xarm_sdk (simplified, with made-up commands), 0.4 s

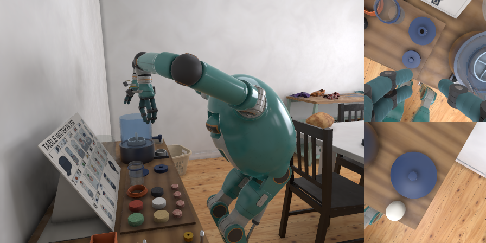R 518 -324 223, 14 9 -99, 53 -85 0, 126, tips 0 -94 133, 12 93 135, -12 93 134. L 469 91 228, -2 3 -100, 39 -92 -3, 31, tips 0 25 145, 12 -23 146, -12 -23 147. Base. Camera 515 1054 438, -19 -95 -23, -98 20 -2
right.set_servo_cartesian([517.6, -324.0, 222.6, -179.8, -9.9, 31.8])
right.set_gripper_position(850)
right.move_thumb(0.0, -94.1, 132.6)
right.move_index(11.5, 92.7, 134.6)
right.move_middle(-11.5, 93.0, 134.3)
left.set_servo_cartesian([469.2, 91.5, 227.6, -178.1, 0.3, 23.0])
left.set_gripper_position(207)
left.move_thumb(0.0, 24.6, 145.2)
left.move_index(11.5, -23.3, 146.4)
left.move_middle(-11.5, -23.2, 146.8)
base.move(0.0, 0.0, 0.0)

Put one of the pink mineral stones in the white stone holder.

right.set_servo_cartesian([517.7, -324.0, 222.5, -179.9, -9.8, 31.8])
right.move_thumb(0.0, -94.3, 132.4)
right.move_index(11.5, 93.1, 134.3)
right.move_middle(-11.5, 92.5, 134.6)
left.set_servo_cartesian([442.1, 170.1, 165.2, -178.4, 0.2, 34.3])
left.set_gripper_position(208)
left.move_thumb(0.0, 24.7, 145.2)
left.move_index(11.5, -23.4, 146.3)
left.move_middle(-11.5, -23.3, 146.7)
